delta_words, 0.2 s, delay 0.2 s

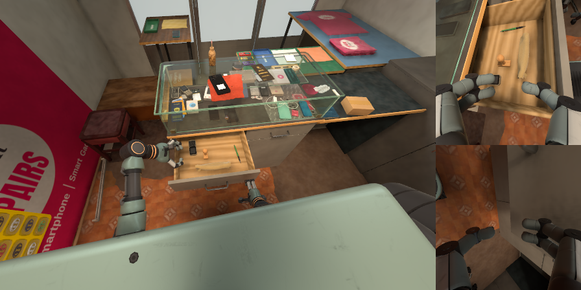R 167 802 213, -8 78 62, -10 -63 77, 40, tips 0 -29 129, 12 28 131, -12 28 130. L -181 647 343, 57 75 34, 20 27 -94, 40, tips 0 29 129, 12 -28 131, -12 -28 130. Base. Camera 841, 0 85 52, 100 0 0

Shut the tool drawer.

R left 6 down 1 away 47 tipaway 0t500500500i500501500m500499501 L right 0 open 1t500500500i500499500m500500500 B500500500
